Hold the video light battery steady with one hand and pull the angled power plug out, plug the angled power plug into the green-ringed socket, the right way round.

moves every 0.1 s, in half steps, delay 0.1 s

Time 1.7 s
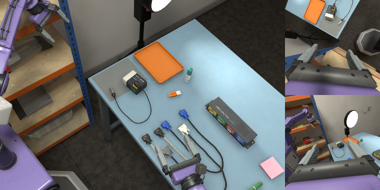C558 R532723344465507594594504535094e492762250 L425727468544590502447528420094e383706390

hold
L507496495504510499500
L515492487510524500500
L525486480514536500500
L532484475517542500500
L532484475516544499500
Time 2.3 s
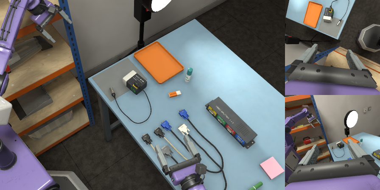C558 R532723344465507594594504535094e492762250 L427726466544590501436532430094e383706390

L534486476516546499500
L534488479516544499500e507504503
L537490479516544499500e511506502
L540492480516544499500
L541492481518544497500
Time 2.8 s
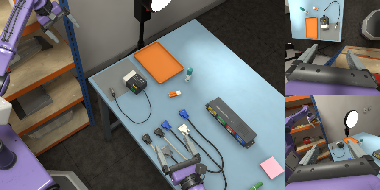C558 R532723344465507594594504535094e492762250 L435723461544590498418540460094e384706390

L542496483518544497500
L543498485518544497500
L544502486517544496500
L546504490517544496500
L544506494517544496500
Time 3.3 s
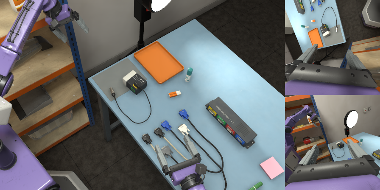C558 R532723344465507594594504535094e492762250 L444723458545589495411544494094e385707392

L545510495517544496500e521514517
L545514498517544496500
L545518498518544495500
R498506511499500498500 L544520501518544495500
R493514529494498495500 L543522502518544495500
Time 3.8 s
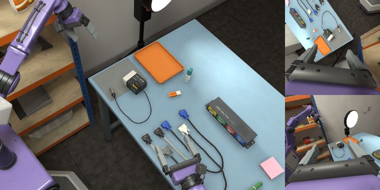C558 R532723344465507594594504535094e492762250 L454725457545589491416545530094e389710395

R487524551490496492500 L542524505518544495500e511512526
R484532567486494490500 L542528507517542493500
R480540580482492488500 L542532507517542493500
R480544587481492487500 L540532509517542493500
R480546590481492487500 L538536510517544493500
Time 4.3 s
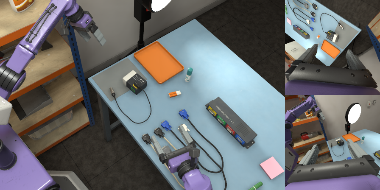C558 R529729356462518591592501538094e494757254 L463731458545588488433543561094e392713400

R481546591481492487500 L537536511517544493500
R478546591481492487500 L537540511517544493500
R478546591481492487500 L537540508517542493500
R479546588481492487500 L536542509518542490500
R480546590481492487500 L536542509518542490500
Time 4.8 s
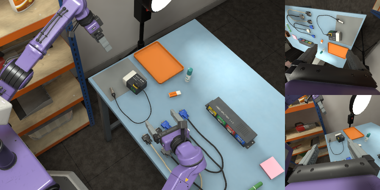C558 R524741378459536584589497545094e498746268 L472740460546588484462535586094e397718407

R479546588481490487500 L534546510518544490500
R479548588481490487460 L534548510519544492500
R479550588481490487460 L534550510518542490500
R477550586481490487460 L533550509518542490500
R477550586481490487470 L532552507518542490500
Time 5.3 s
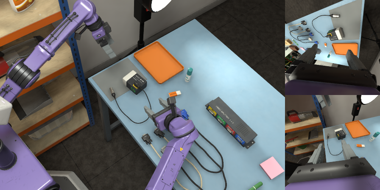C558 R520750395457550575586496552054e500740282 L479750462546587481491526596094e400723411

R476550585481490487500 L532554507518542490500
R476552585481490487500 L533558506516542489500
R476552585482490488500 L534560503516542489500
R477554582482490488500 L532562500518542487500
R476556580482490488500 L530564498518542487500
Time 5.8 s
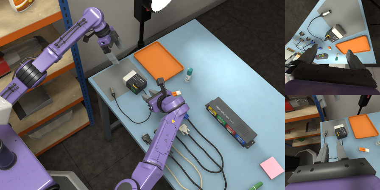C558 R515761413457565563581496559028e499737303 L486762463546586478524512596094e404730415

R474558579481490487500 L531566495518542487500
R473560577481490487500 L531568495518542487500
R470562572482488488500 L530570491518542487500
R471564564483490490500 L531572488518542487500
R471560552486490490500 L529572482516542489500
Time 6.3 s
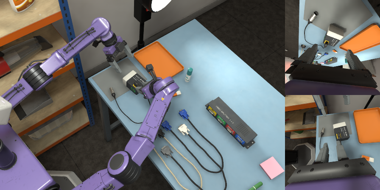C558 R509774430458576549575498566028e494740327 L493777462547585474553496584094e408737417

R474554540487492492500 L528572478515540487500
R481538525491494494500 L521558481512530489500
R490522514
R498506504 L504510495
hold
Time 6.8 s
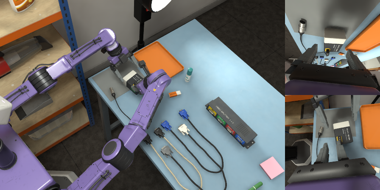C558 R505783437459582541571500570028e487746341 L498789459546584471571485569094e411742417

hold
L500500500500500500500
hold
L500498500
hold
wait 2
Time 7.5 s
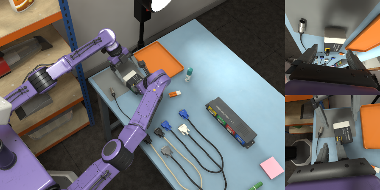C558 R505783437460582541571500570028e487746341 L498789459547584471571484569094e411742417

L508520497
L519538492500502500500
L527556486
L530556484
L526550482
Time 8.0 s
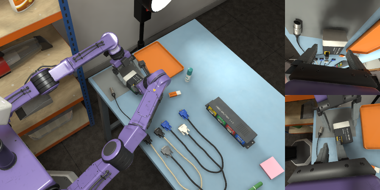C558 R505783437460582541571500570028e487746341 L501795457546584471571485569094e412746417

L519538482498500501500
L501520477493500507500
L486506476488500514500
L474494474484500516500
L476490476484500516500
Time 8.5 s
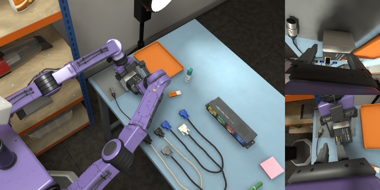C558 R505783437460582541571500570028e487746341 L502801453542585467572491569094e414751418

L483494483
L491496491495500506500
hold
L497500500498500501460
L497500500500500500460
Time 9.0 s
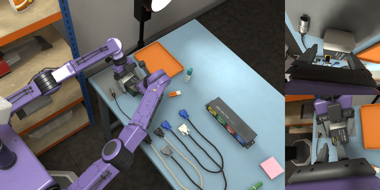C558 R505783437460582541571500570028e487746341 L500800450537585462572500570094e414751419

L497500500500500500460
hold
L498500497500500500460
L499500498500500500490
L499500498500500500490
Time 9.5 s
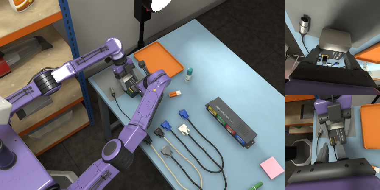C558 R505783437460582541571500570028e487746341 L500800450537585462572500570075e414751419

L499500498500500500490
hold
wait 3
R493514507
R486528515499500498500
R477544523
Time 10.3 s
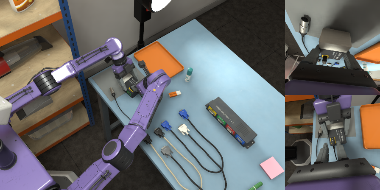C558 R505784438460582541571500570028e487746341 L500800450537585462572500570075e414750418

R477546526e490514514
R479542522e492510513
R483534517
R490520510
hold
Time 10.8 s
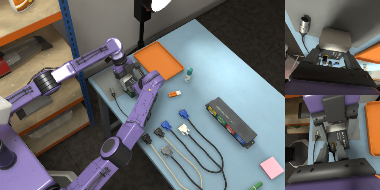C558 R500793442460582540571500570028e486749344 L500800450537585462572500570075e414750418

hold
R500500500500500500472
hold
hold
hold
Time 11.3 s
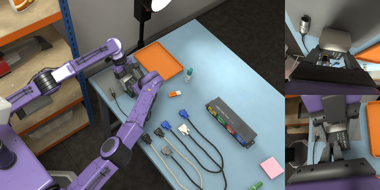C558 R500794443460582541571500570013e486750344 L500800450537585462572500570075e414750418

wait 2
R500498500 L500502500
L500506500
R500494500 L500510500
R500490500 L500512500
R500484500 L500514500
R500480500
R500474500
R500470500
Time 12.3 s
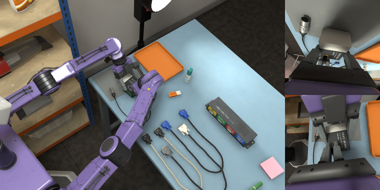C558 R500793443461583540571500570013e485750345 L499800450538584461572500570075e413750419

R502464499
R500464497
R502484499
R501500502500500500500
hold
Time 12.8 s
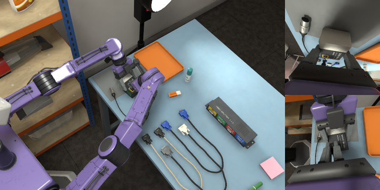C558 R500787442460582541572500570013e484748345 L499800450537585462572500570075e414750419

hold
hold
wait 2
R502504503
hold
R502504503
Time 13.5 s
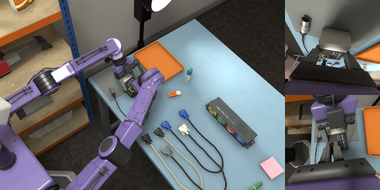C558 R500788442460582541572499570013e485748345 L499800450537585462572500570075e414750419

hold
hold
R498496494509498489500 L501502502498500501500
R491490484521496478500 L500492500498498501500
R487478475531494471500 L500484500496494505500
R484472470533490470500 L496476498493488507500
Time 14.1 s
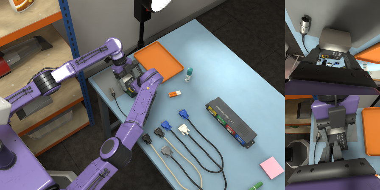C558 R500788442465582544571492570013e487744340 L499800450537585462572500570075e413750419

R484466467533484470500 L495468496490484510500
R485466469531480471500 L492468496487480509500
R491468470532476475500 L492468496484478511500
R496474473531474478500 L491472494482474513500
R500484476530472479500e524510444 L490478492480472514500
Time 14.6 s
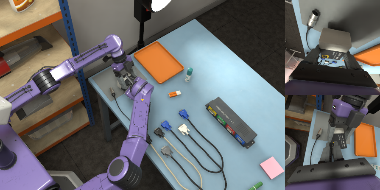C558 R497781436476576561557460572013e494735320 L498795449535584460562511577075e413750420

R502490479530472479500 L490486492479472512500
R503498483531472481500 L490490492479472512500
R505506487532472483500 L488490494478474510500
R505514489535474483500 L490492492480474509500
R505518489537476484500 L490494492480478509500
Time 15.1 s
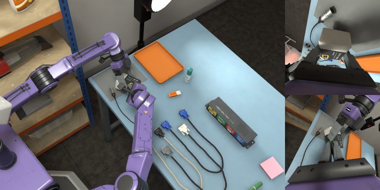C558 R497780431473564572535437569013e500740309 L497792448536581455543529586075e411747420

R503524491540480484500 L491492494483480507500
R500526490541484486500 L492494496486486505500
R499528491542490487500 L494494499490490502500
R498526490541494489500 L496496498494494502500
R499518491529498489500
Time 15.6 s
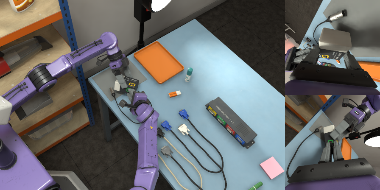C558 R498785430468545584517416552013e507755300 L495792447539577450530541586075e410743420

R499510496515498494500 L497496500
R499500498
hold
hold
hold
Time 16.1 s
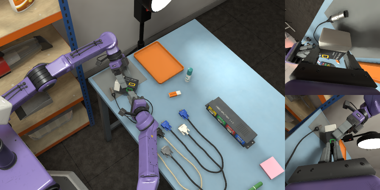C558 R498787429469535588513409540013e508762297 L495792447539577450528542586075e410743420

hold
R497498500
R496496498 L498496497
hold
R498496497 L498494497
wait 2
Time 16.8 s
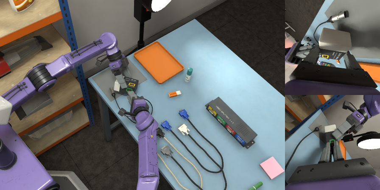C558 R498787428469535588513409541013e508762296 L495792447539577450528542586075e410743419

L498496501
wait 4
R487500506502492506500
R479502512504482509500
R477504516504480509500
R486504515505486507500
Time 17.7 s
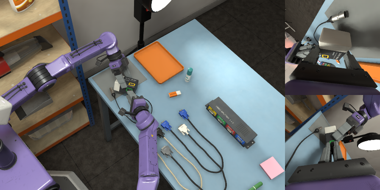C558 R496787429464534587513410541013e508764298 L495792447539577450528542586075e410743419

R492504510e501526512
R497504507501498502500e500522507
R501502504e500516507
R502502506e500514507
R502502506 L499494498
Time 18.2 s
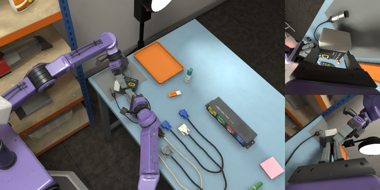C558 R495788432458531585514409540013e508770301 L495792447539577450528542586075e410743419

R503502508 L497494495
R506504508 L497492492
R507506510 L496492491
L496492491497502500500
hold
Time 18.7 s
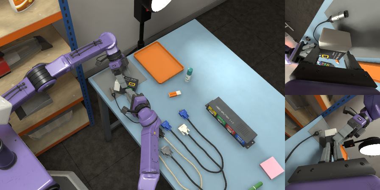C558 R495788433457531585514409540013e508771303 L495792447540578451526541587075e410742418

hold
hold
R505506511 L495492486
R508508514 L494490485
R510510518 L495490482
R511510519 L495488479
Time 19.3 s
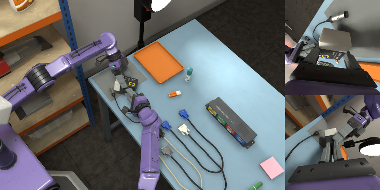C558 R495788433456531584514409540013e508772304 L495792447541578453525540588075e410740417

hold
hold
R505506507 L496492483
R502502499 L496494488
R498500494 L499496491
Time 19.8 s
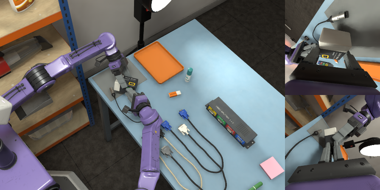C558 R496789434455530584514409540013e508772305 L495791447541579454524540589075e410739416

R496496491 L498498497
L498498501
R495496493
hold
hold
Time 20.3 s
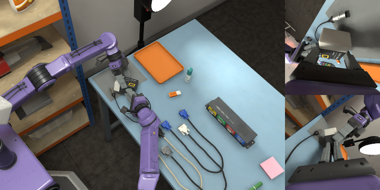C558 R495788433458531585514409540013e508771303 L495792446539577449528543586075e410742419

hold
R499498498
R501500502500498500515
hold
hold
hold
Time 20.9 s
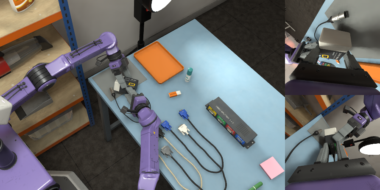C558 R495789433458531585513409540028e508771303 L495792447539577450528542586075e410742419

R498498497
R506492484
R514484468
R524464451
R527448444500500500527 L499496498502502499500
R525434446 L503496500508512494500
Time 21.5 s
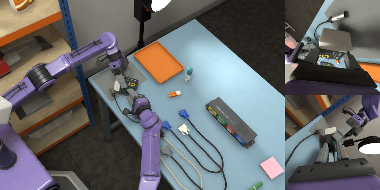C558 R497786429458531585513409540028e509771299 L495792447539577450528542586075e410742419

R520434455 L507498503518522490500
R512452472 L512500506525530487500
R505476487 L513502508527532486500
L511504509527534486500
L510506508525534483500
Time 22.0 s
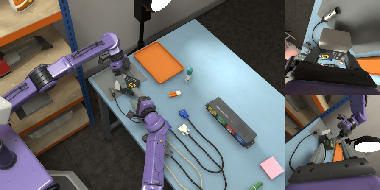C558 R502775421458531585513409540055e508767292 L496792448537581454543529586075e411746420

L510512508525534483500
L510520508523534481500
L507526507520530483500
L505528507516524484500
L502524503510516490500
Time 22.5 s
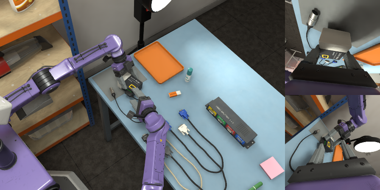C558 R502775421458531585513409540055e508767292 L499796450536584460566507575075e412749420

L501518502505508494500
L500510500
hold
hold
hold
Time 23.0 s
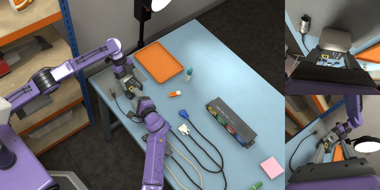C558 R502775420458531585513409540055e508767292 L500800450537585462572500570075e413749419

hold
hold
R500500503
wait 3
L498496501
hold
hold
L498498501500500500500
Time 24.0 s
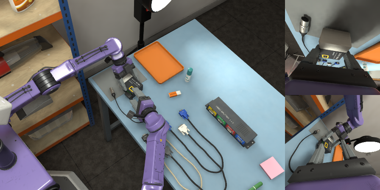C558 R502775421458531585513409540055e508767292 L500800450537585462572500570075e413749419

L498496501
hold
hold
L499496498499500498500
L499496498499500498519
L499498498
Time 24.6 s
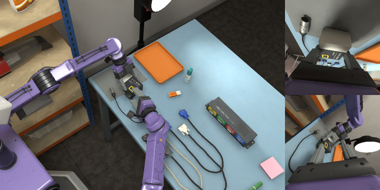C558 R502775421458531585513409540055e508767292 L499800450537585462572500570078e413749419

hold
L495492506
L486474515
L472448522
L457426525
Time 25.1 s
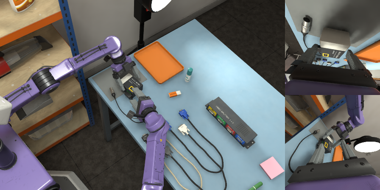C558 R502775421458531585513409540055e508767292 L498797451538584462571500570094e412748420

L449418521
L445422516501500502500
L458444510
L476468504
L491490501
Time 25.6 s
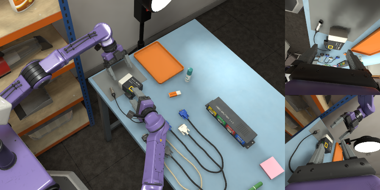C558 R502775421458531585513409540055e508767292 L488782455538585462571500570094e406735419

hold
hold
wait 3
L501500502
hold
hold
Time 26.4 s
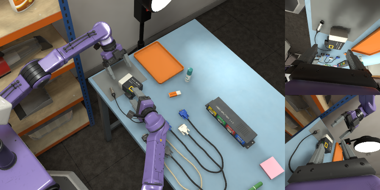C558 R502775421458531585513409540055e508767292 L488782456537585462571500570094e406735419

hold
hold
hold
hold
hold
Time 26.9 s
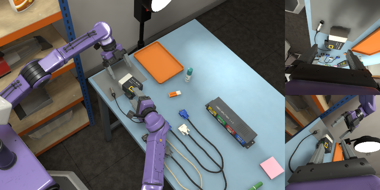C558 R502775421458531585513409540055e508767292 L488782456537585462571500570094e406736419

L500500500
hold
